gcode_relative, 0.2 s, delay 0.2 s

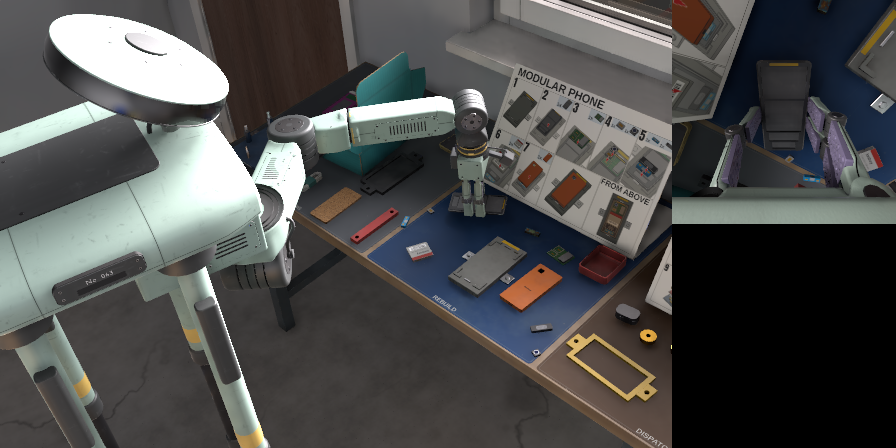R 786 184 47, 7 2 -100, -69 -72 -6, 58. Base. Camera -11 -1054 1315, 26 70 -66, 89 -45 -13

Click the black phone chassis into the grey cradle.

G91 G1 X-10.0 Y-23.5 Z11.6 A-1.5 B-8.5 C8.0 S49.2
